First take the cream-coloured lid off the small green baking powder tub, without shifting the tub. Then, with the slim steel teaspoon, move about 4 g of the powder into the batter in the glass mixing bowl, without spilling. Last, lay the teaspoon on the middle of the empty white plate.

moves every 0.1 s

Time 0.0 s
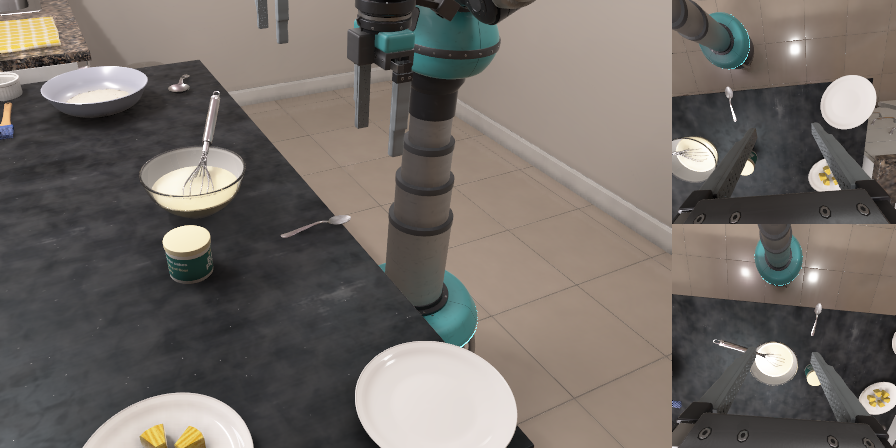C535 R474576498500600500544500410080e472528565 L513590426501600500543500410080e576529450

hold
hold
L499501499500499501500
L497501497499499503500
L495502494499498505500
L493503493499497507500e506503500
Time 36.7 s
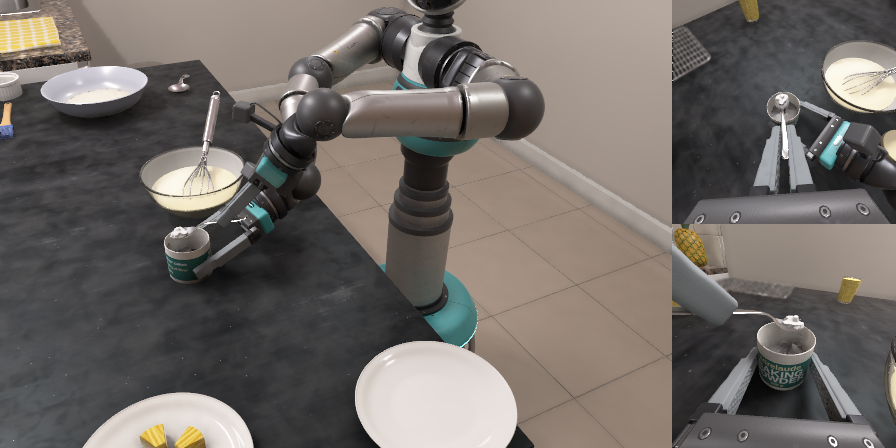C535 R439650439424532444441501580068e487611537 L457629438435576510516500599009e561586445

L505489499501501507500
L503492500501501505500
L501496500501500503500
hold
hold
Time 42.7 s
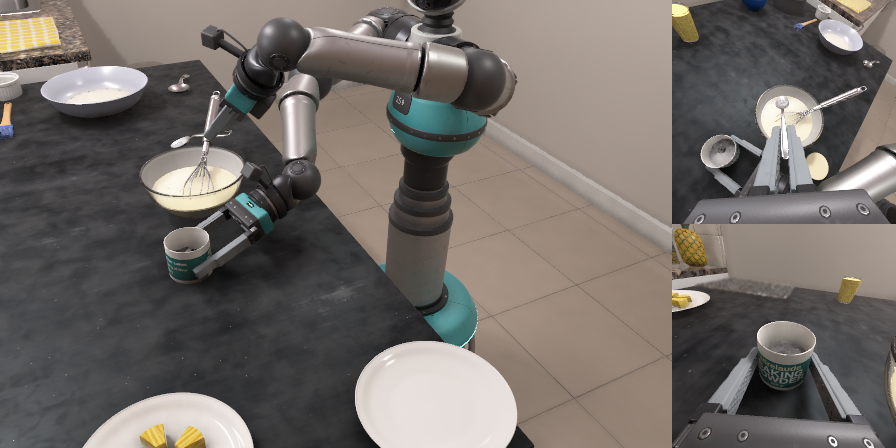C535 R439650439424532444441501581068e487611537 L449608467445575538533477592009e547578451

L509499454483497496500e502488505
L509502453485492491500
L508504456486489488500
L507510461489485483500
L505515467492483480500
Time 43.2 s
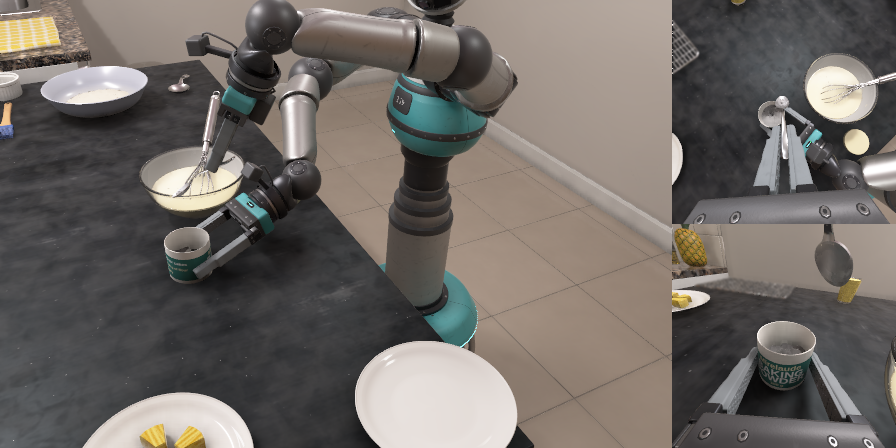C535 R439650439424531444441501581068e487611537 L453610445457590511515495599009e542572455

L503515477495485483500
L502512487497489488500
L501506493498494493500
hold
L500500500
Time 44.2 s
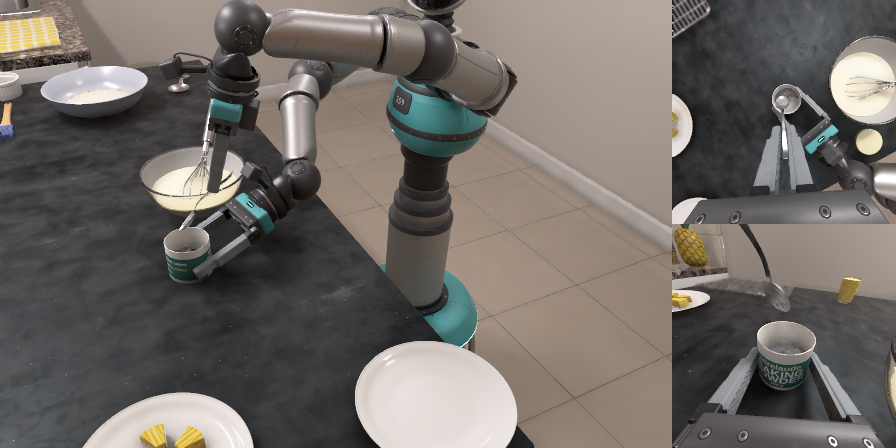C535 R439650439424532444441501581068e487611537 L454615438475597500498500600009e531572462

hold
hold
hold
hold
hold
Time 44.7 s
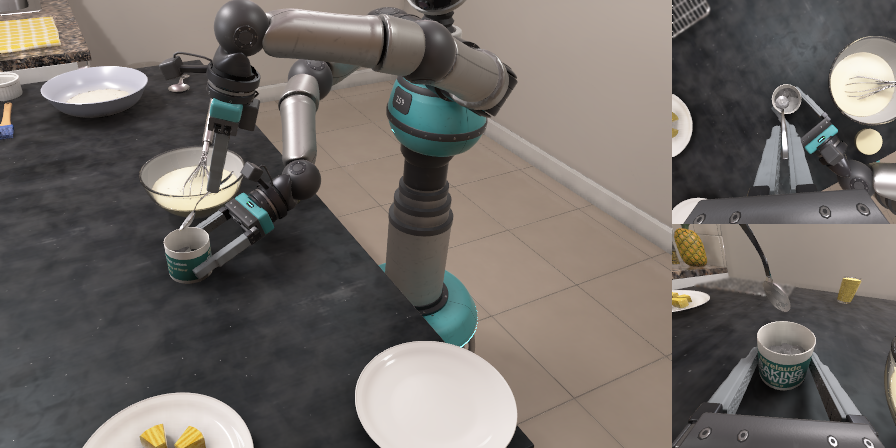C535 R439650439424532444441501581068e487611537 L454615438475597500498500600009e531572462

hold
hold
hold
hold
hold
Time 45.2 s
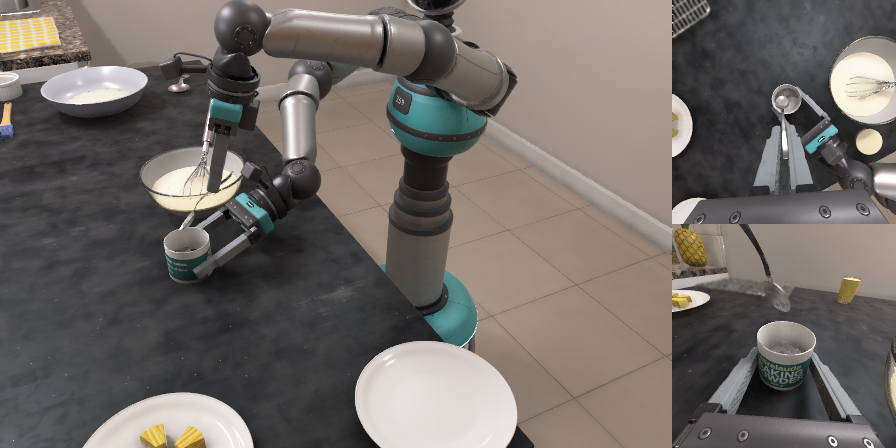C535 R439650439424532444441501581068e487611537 L454615438475597500498500600009e531572462

hold
hold
hold
hold
hold
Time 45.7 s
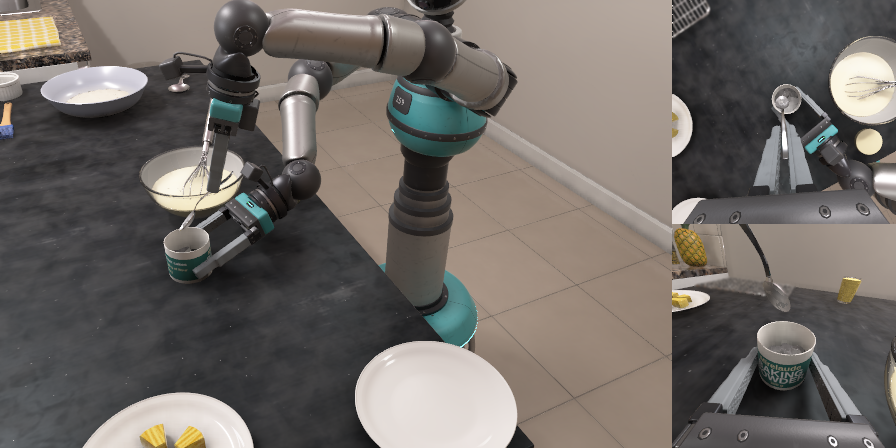C535 R439650439424532444441501581068e487611537 L454615438475597500498500600009e531572462

hold
hold
hold
hold
hold
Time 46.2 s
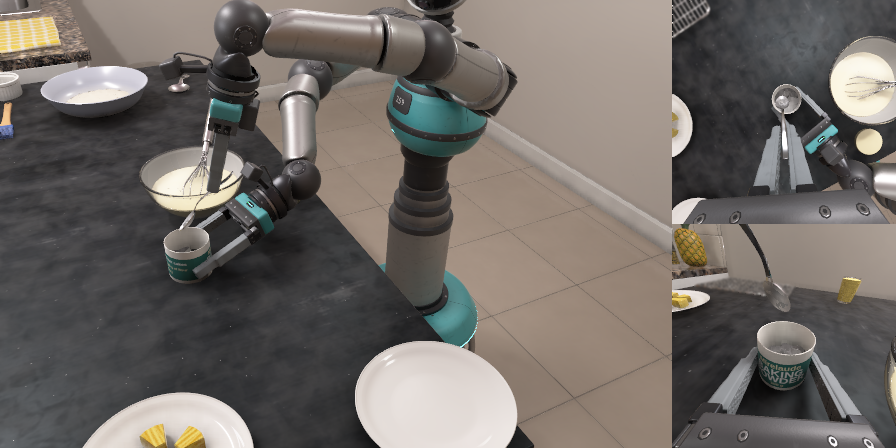C535 R439650439424532444441501581068e487611537 L454615438475597500498500600009e531572462

hold
hold
hold
hold
hold
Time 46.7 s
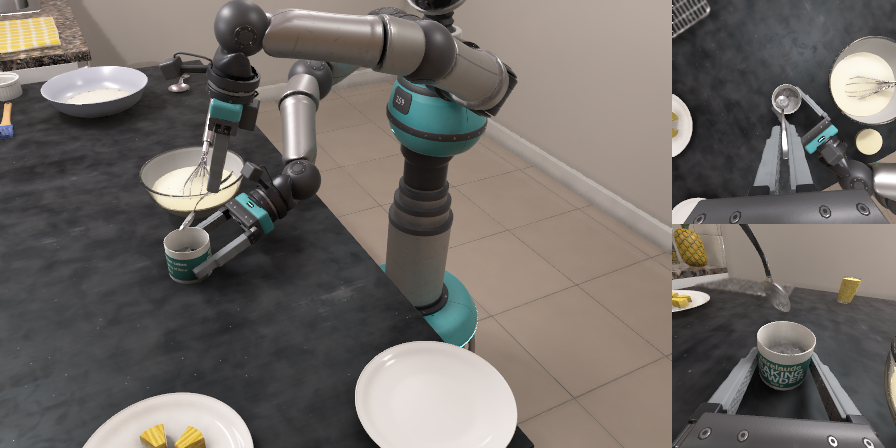C535 R439650439424532444441501581068e487611537 L454615438475597500498500600009e531572462

hold
hold
hold
hold
hold
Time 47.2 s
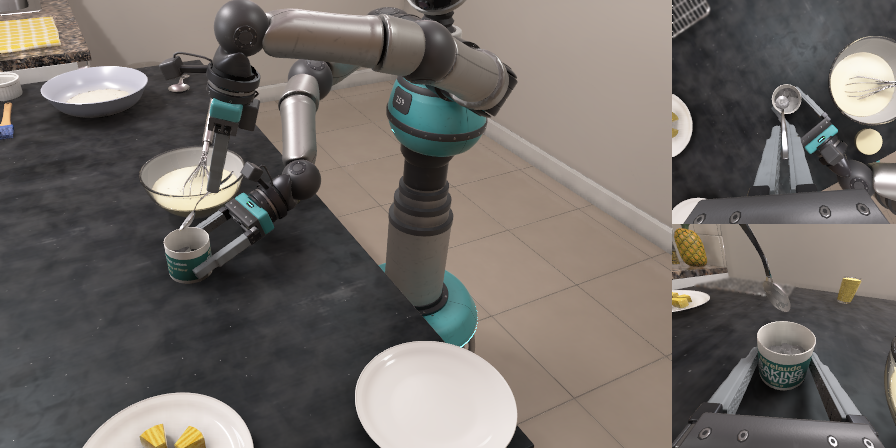C535 R439650439424532444441501581068e487611537 L454615438475597500498500600009e531572462

L499506500500499497500
L497514500500499494500
L496522500500499492500
L496525500500500492500
L496525500500500493500
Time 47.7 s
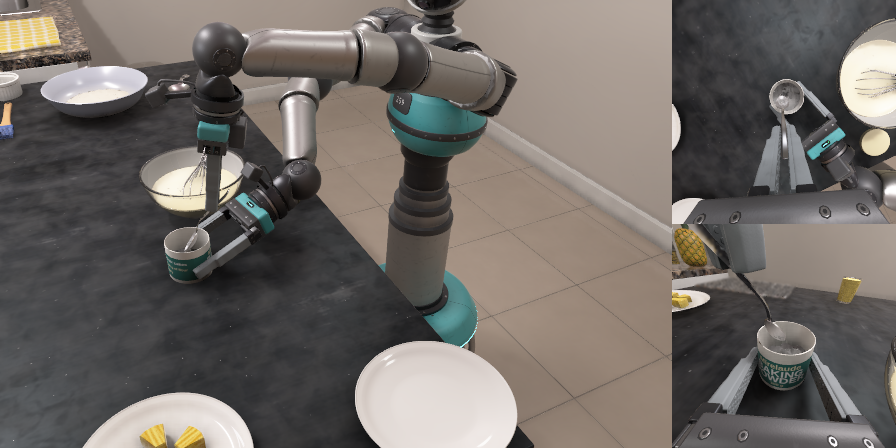C535 R439650439424532444441501581068e487611537 L453625438487599500497500600009e522577466

L497524500500500494500
L498519500
L498515500
L498510499500500503500
L497507499500500506500
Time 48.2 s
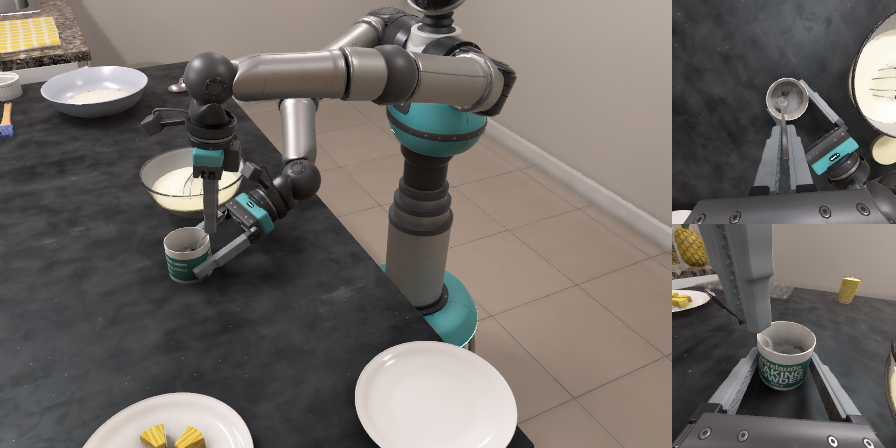C535 R439650439424532444441501580068e487611537 L451634438488599499497500600009e519582466

L498505500500500509500
L498504500500500509500
L498504499500500509500
L497503500500500510500e521494488
L500502500500500510500
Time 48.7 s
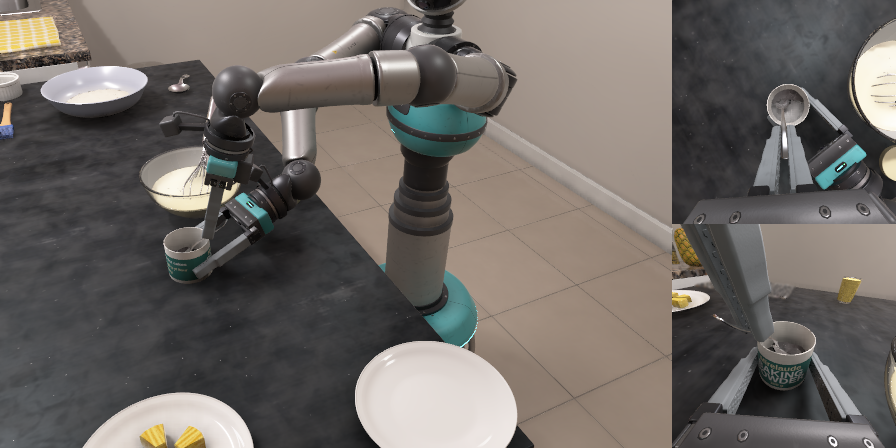C535 R439650439424532444441501581068e487611537 L450636438471596499497500600009e531579458

L502500500499500511500e528501484
L504499500499500512500
L506497500500500513500
L507495500500500512500
L508494500500500512500
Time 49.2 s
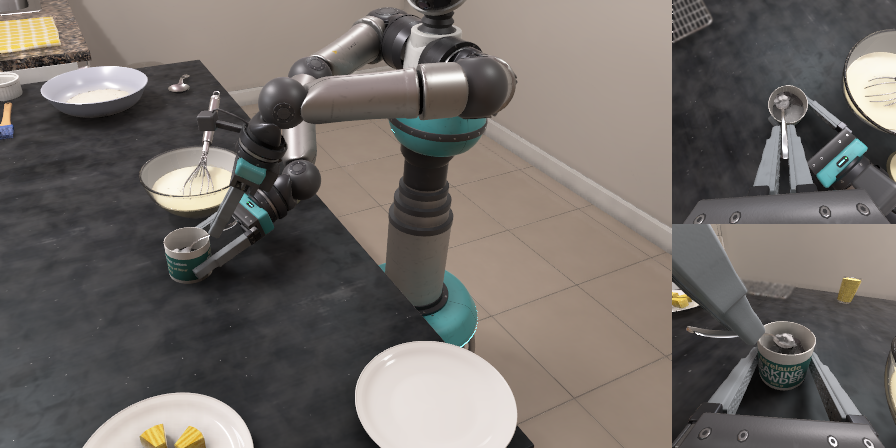C535 R439650439424532444441501580068e487611537 L453635438450587499497500600009e548580449

L508492500500500511500
L507490500500500510500
L506487500499500510500
L507486500499500509500
L506487500500500508500
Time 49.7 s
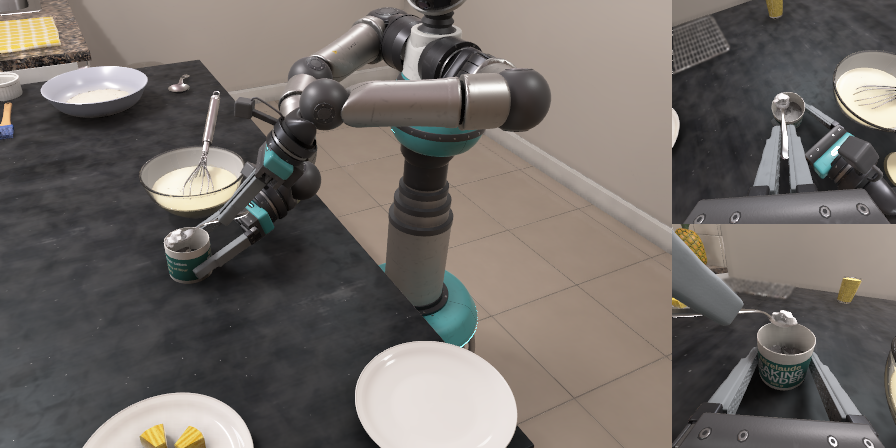C535 R439650439424532444441501580068e487611537 L457628438434575498497500600009e562583446

L504490500500500507500
L503493500500500505500
L502496500500500503500
L501497500
L500499500
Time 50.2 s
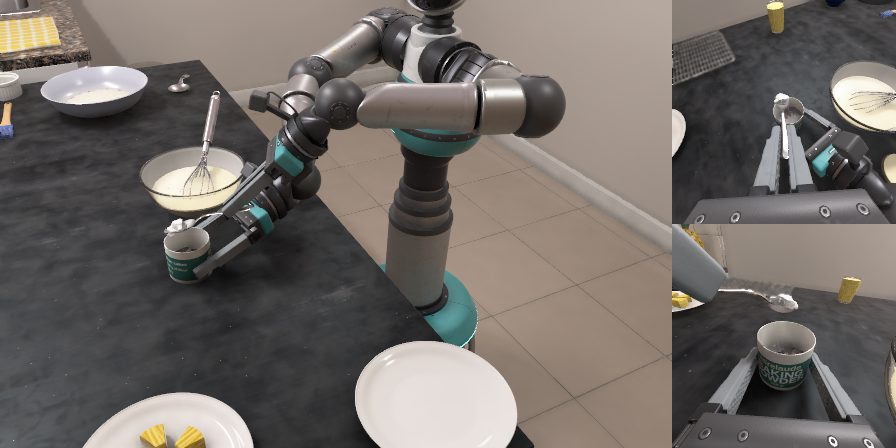C535 R439650439424532444441501581068e487611537 L458625438429571498497500600009e568585445

hold
hold
hold
L501499500500501497500
L503497501500502494500
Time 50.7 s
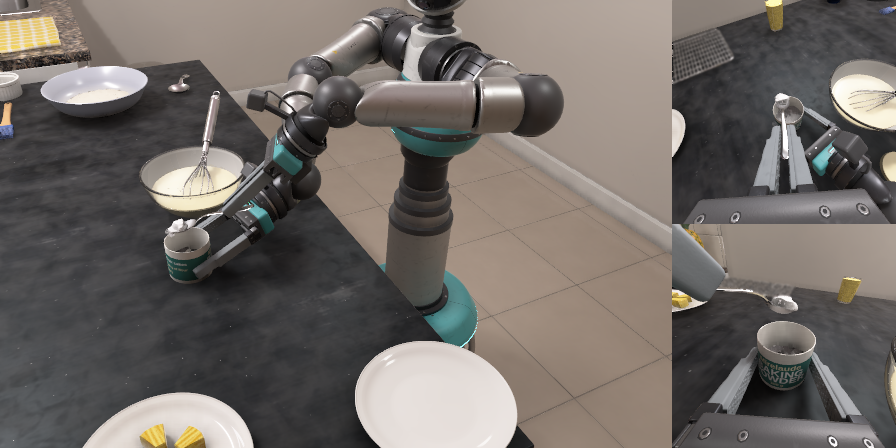C535 R439650439424532444441501581068e487611537 L458625438432573499498500600009e567585445

L504495501499504489500
L503493501499505484500
L499494502500504482500
L495494502500502481500
L493495501499500481500
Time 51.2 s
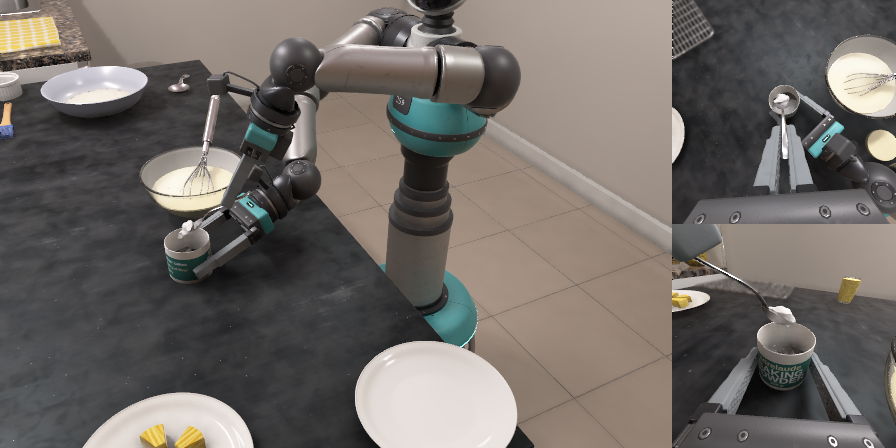C535 R439650439424532444441501581068e487611537 L458622439457590502504500600009e552577450

L491496502499500481500
L491497502499500483500
L492498501500499486500
L495499500500499491500
L497499500499500495500
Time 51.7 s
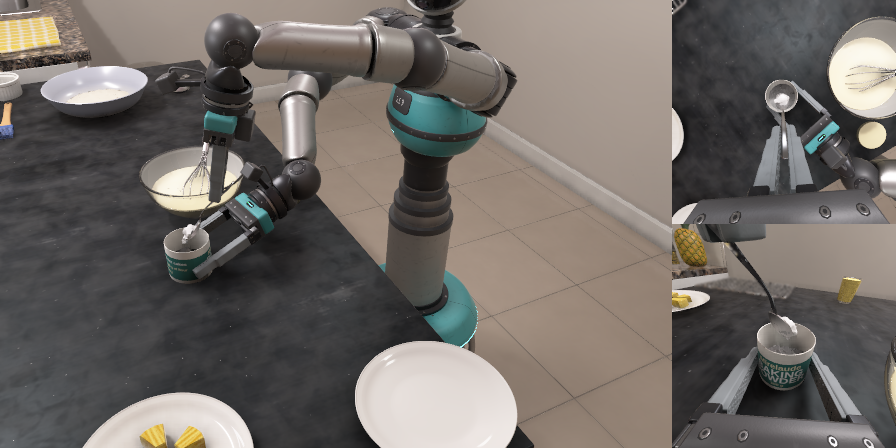C535 R439650439424532444441501581068e487611537 L454621440481598501504500600009e528575462

hold
hold
L500500499
hold
hold
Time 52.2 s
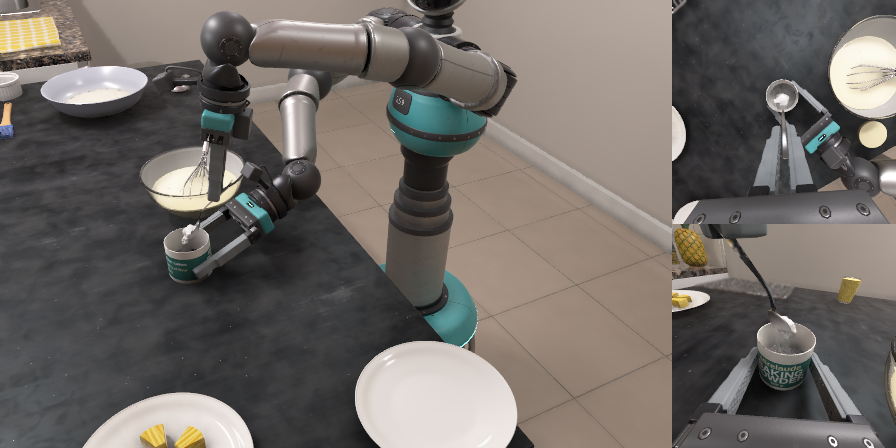C535 R439650439424532444441501580068e487611537 L454620440483599500504501600009e526575464

L501500499500500502500
L503501498501501506500
L505501497501502511500
L507502498501502516500
L507503498502502519500
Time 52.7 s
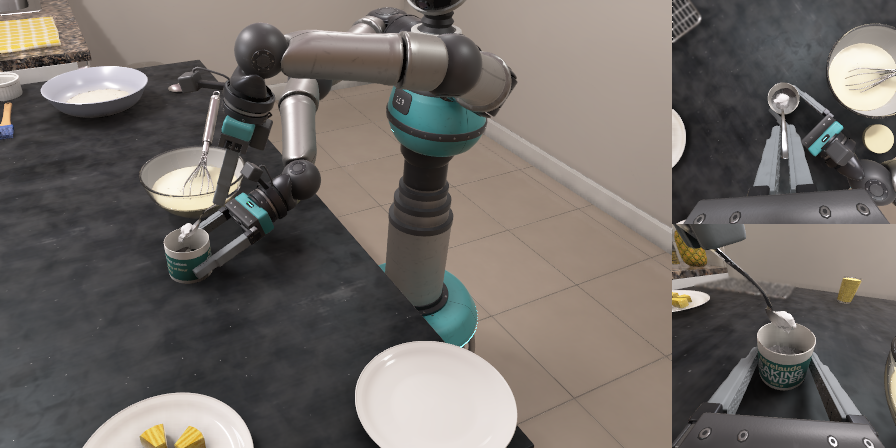C535 R439650439424532444441501580068e487611537 L456621439464593502507500600009e539575455

L507504498502502520500
L505505498502502519500
L504505499502502519500
L502506499502501518500
L501505499501500516500
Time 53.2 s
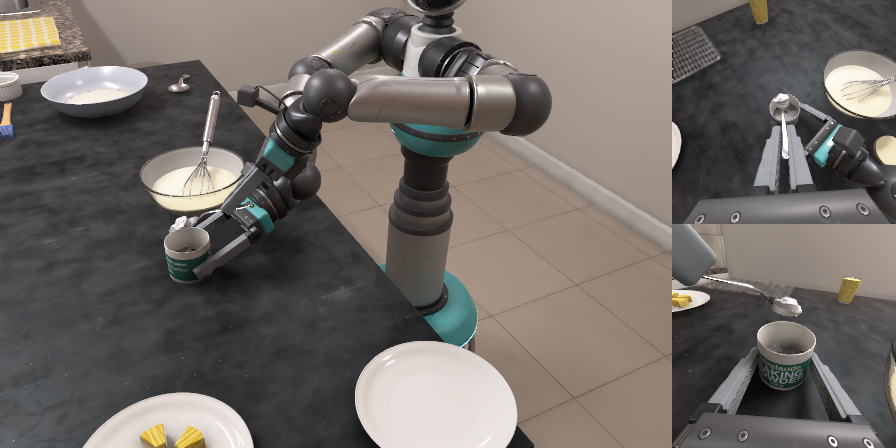C535 R439650439424532444441501580068e487611537 L458624438434575506509499600009e563584445

L501504499501500511500
L501503499501500506500
hold
L500500500500500501500
hold
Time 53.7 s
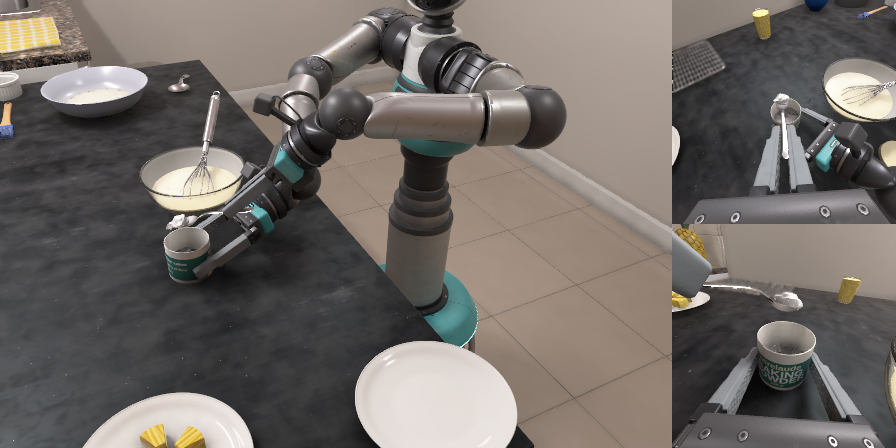C535 R439650439424532444441501581068e487611537 L459625437428569507509499600009e569589444

hold
hold
hold
hold
L500500501501498498500
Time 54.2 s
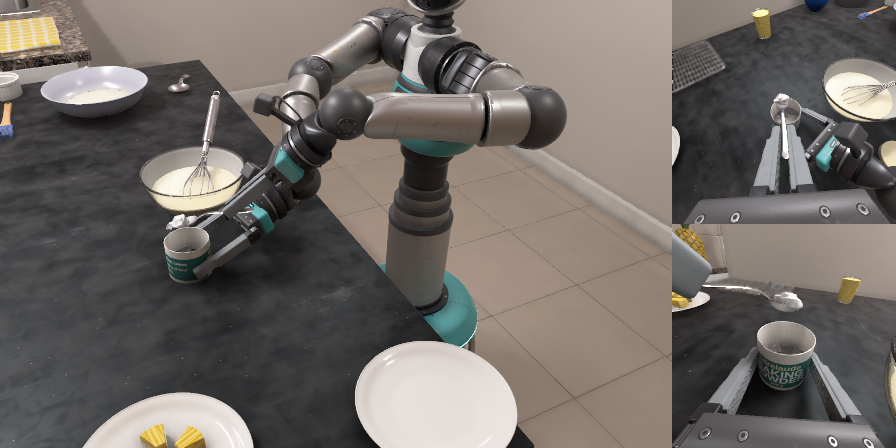C535 R439650439424532444441501581068e487611537 L459625437428569507509499600009e569589444

L500499503502496496500
L500497506504492493500e492485504
L501497507506488491500
L500496508508487489500
L499496508509486488500
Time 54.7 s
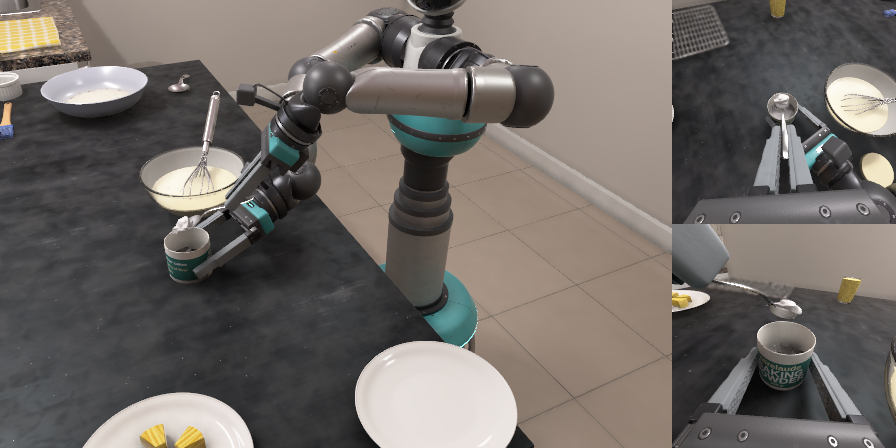C535 R439650439424531444441501581068e487611537 L459623441439579502489488599009e563582446

L498496508509486488500
L497497506509486489500
L496498505511487490500
L496499504512487490500
L495499503513487491500
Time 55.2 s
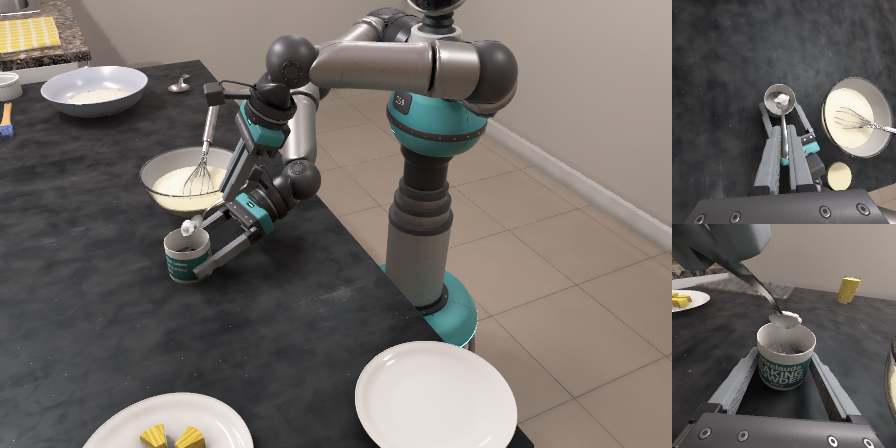C535 R439650439424532444441501581068e487611537 L457622444456590506460475588009e551575451

L494499502513488491500
L494500501514488491500
L494500500514488492500
L495501499512489493500
L496501499509492494500
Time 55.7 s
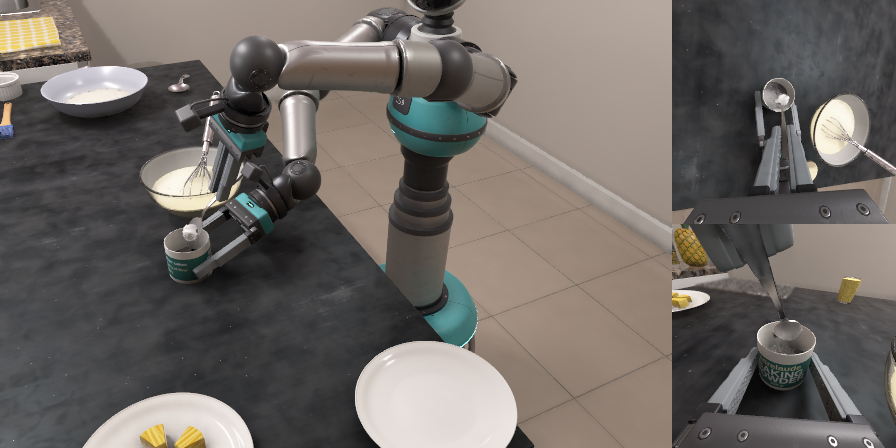C535 R439650439424532444441501581068e487611537 L454622444468592520438463569009e537577456

L497500499506494496500
L498500500504496497500
hold
hold
hold
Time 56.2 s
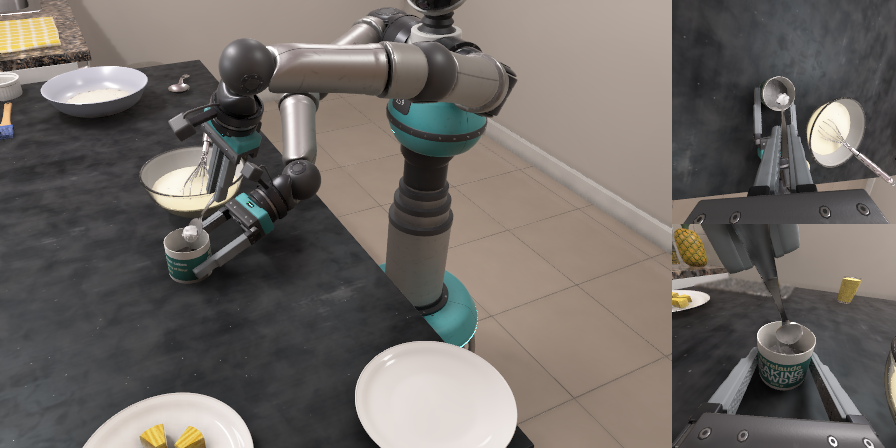C535 R439650439424532444441501581068e487611537 L453622444470593524433462564009e531578458

hold
hold
L501500499499502501500
L502500498497505503500
L503499498494510505500
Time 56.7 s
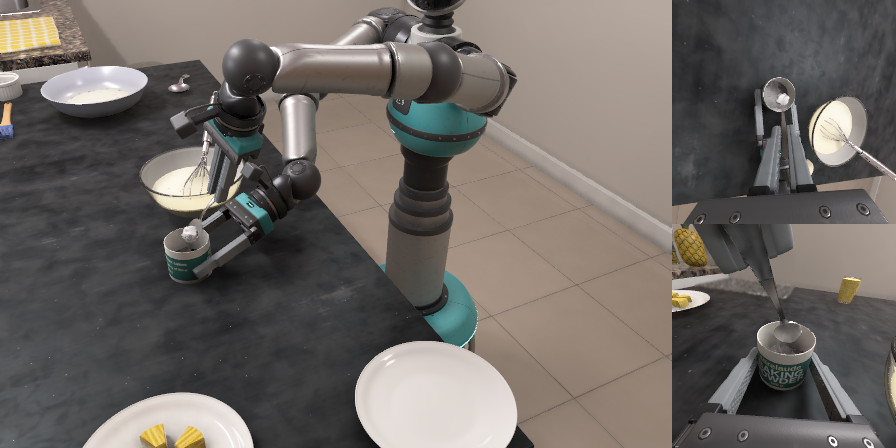C535 R439650439424532444441501580068e487611537 L454622443469592522438463569009e533578457

L505499497492514506500
L506499496491516507500
L506500495491517508500
L505500495490517508500
L504500495490517508500
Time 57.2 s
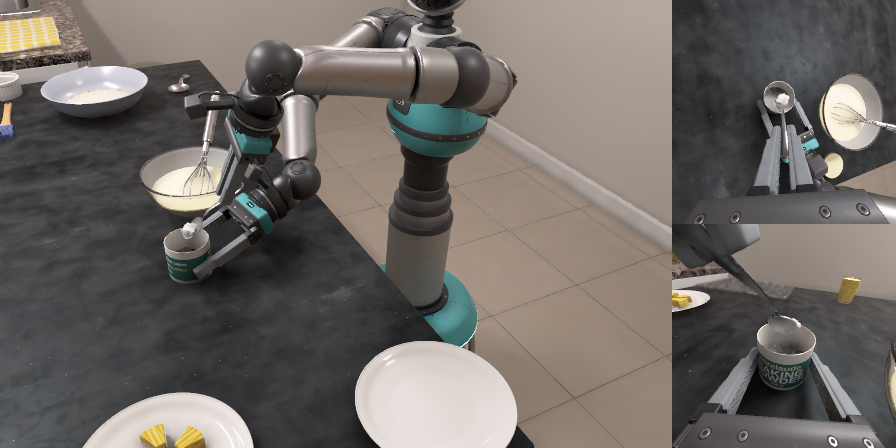C535 R439650439424532444441501580068e487611537 L457622441462591516468470590009e542578452

L504499495490516509500
L504500494490515510500
L504501495490513511500e525503492
L503502496490511513500
L503503497490509515500
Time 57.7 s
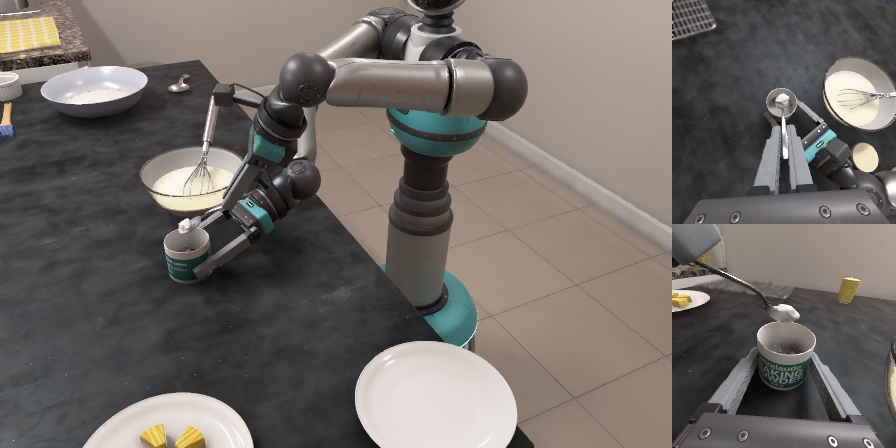C535 R439650439424532444441501580068e487611537 L459623439446583511497485599009e554580448

L503504498490507517500
L502504498492505516500
L501504499494504513500
L500503499495503509500
L500502499497502505500
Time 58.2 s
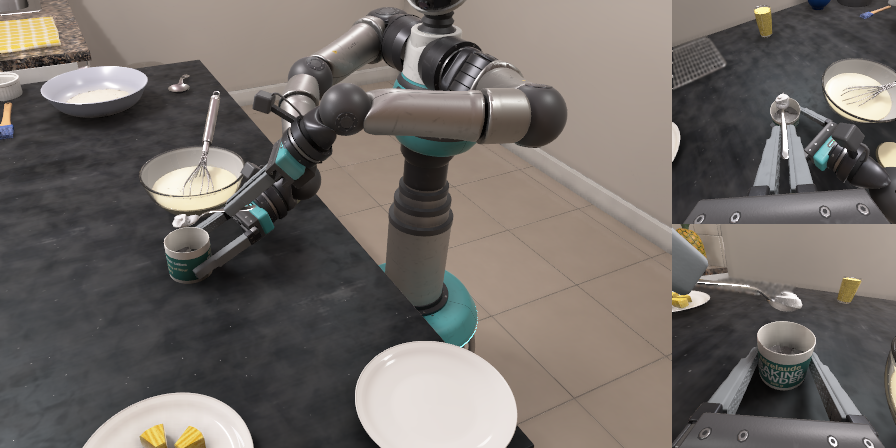C535 R439650439424532444441501580068e487611537 L459624438428569506507499600009e569588444

L500501500499501502500
hold
hold
L500500500500500500500
hold
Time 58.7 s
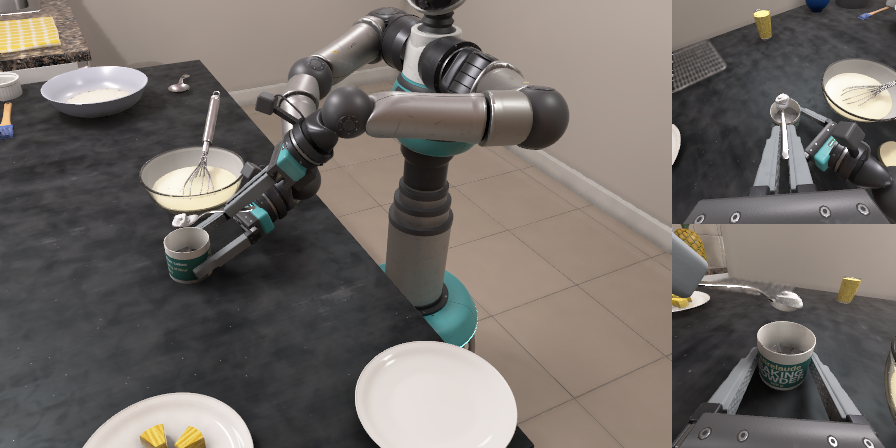C535 R439650439424532444441501581068e487611537 L459625438427568506508500600009e569589444

hold
L500495501500502500500
L499488504500504500500
L496480509500507500500
L494474514499511499500
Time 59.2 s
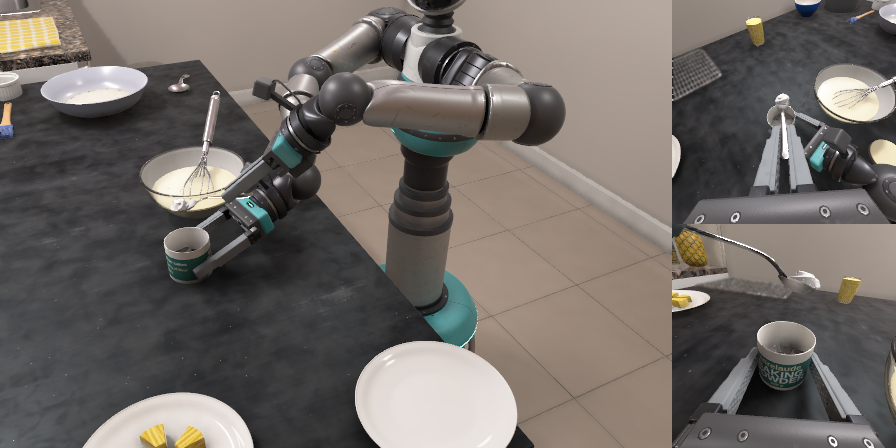C535 R439650439424532444441501581068e487611537 L459620440428568510514500599009e568588444

L493475519499513499500
L491479523500513500500
L490484526502513499500
L490488529503511498500
L490493532505507496500e482489506
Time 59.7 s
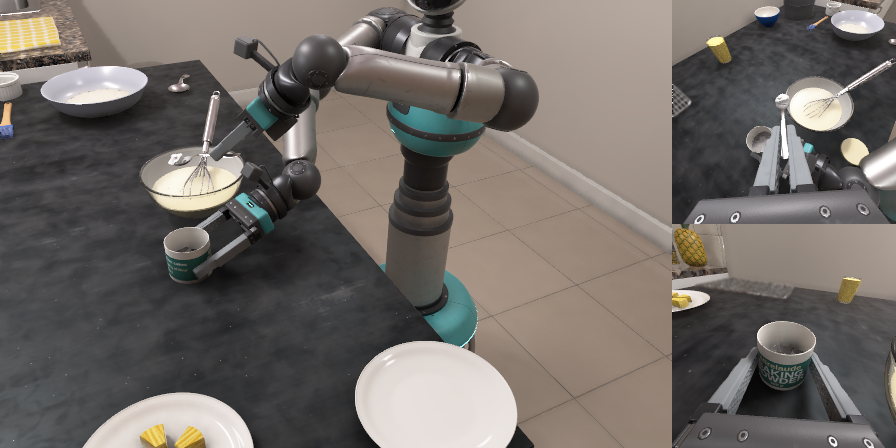C535 R439650439424532444441501581068e487611537 L454609453434570528537498593009e558583446

L490496534508502495500
L490499536511499493500
L491502536513497491500
L492503533518492488500
L493502529524487484500
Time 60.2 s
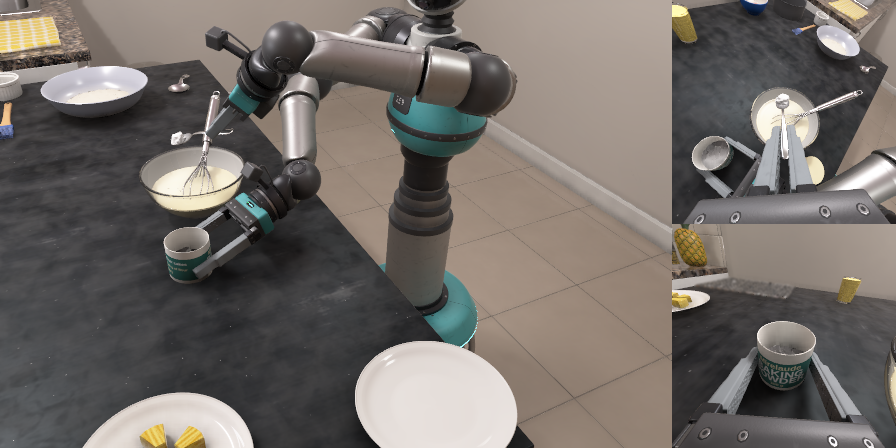C535 R439650439424532444441501581068e487611537 L449609473445571544527466590009e549579449

L495503521528483481500
L496503515531480478500
L498502508532479477500
L498502503532480478500e492506501
L498502500532480478500
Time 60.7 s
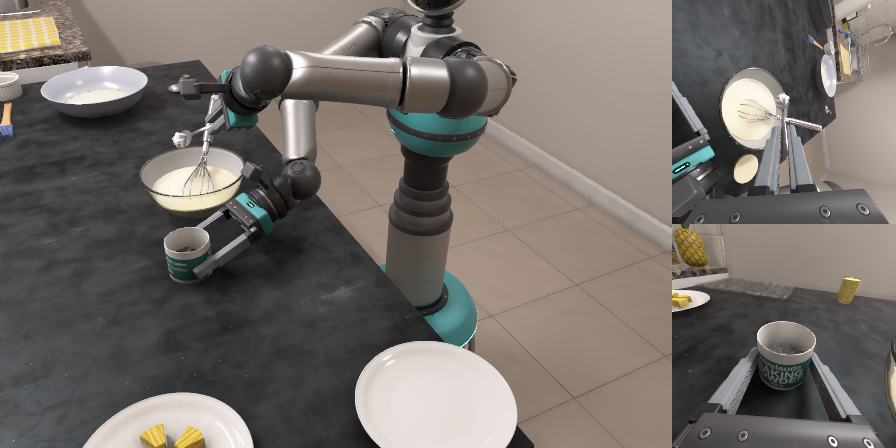C535 R439650439424531444441501581068e487611537 L447610479453562563479423560009e542581451

L497502499532479477500
L497500498532479477500
L497499497532480478500
L497498497532480478500
L497498497532479477500
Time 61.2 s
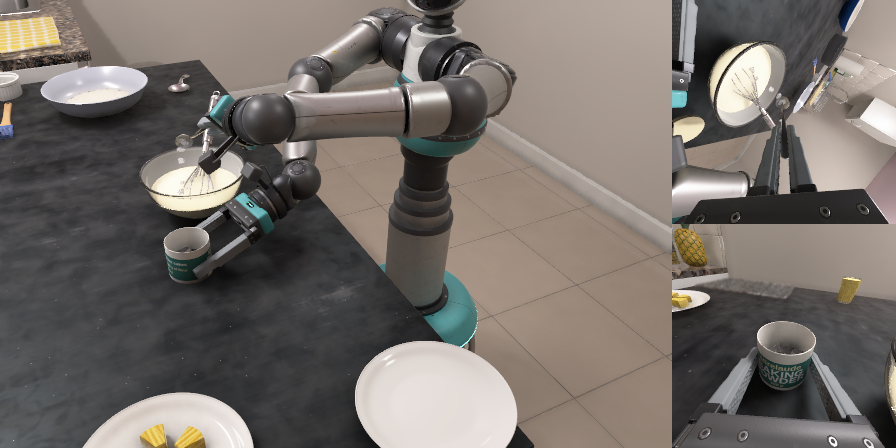C535 R439650439424532444441501580068e487611537 L445610478448540575433426493009e542587449

L497499497532479477500
L497500497530481478500e513503495
L498500497525485482500
L499499498517489488500
L500500499509494494500
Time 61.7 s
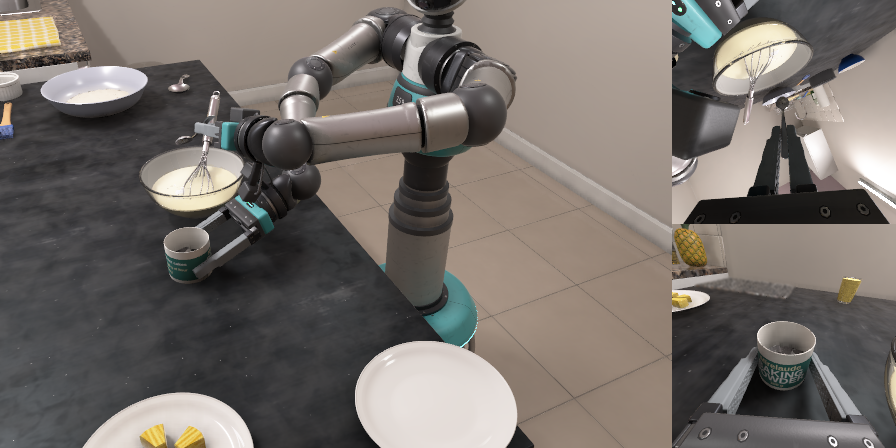C535 R439650439424532444441501581068e487611537 L444610477435524572424472441009e548589446

L500500500503498498500
hold
hold
hold
hold
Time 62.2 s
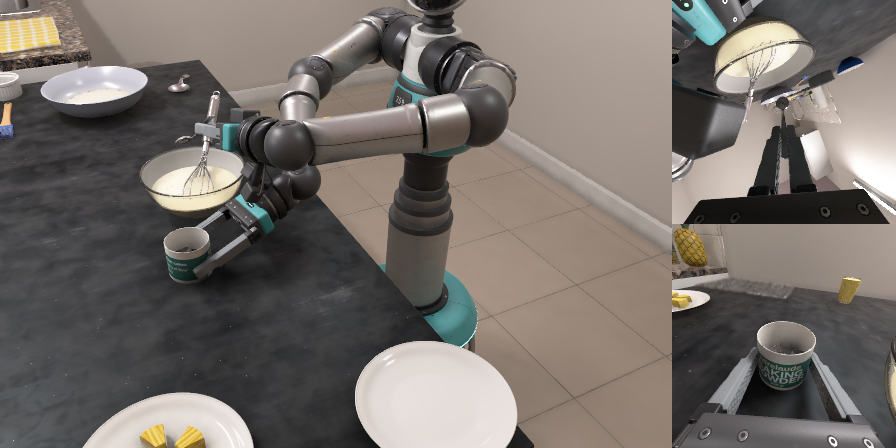C535 R439650439424532444441501581068e487611537 L444610477435524572424473440009e549589446

hold
L500500500494504504500
L501499501486509509500
L502500503477514516500
L502500504471519521500
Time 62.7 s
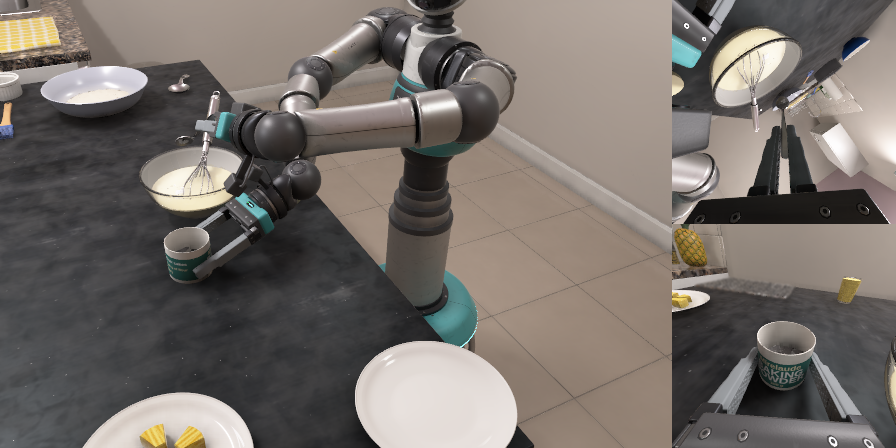C535 R439650439424532444441501581068e487611537 L445610477442532575424446464009e546589447

L503501504468521523500
L503501504467521523500e489489507
L503501502466521524500e492486507
L503502502466522524500
L503501501467522523500
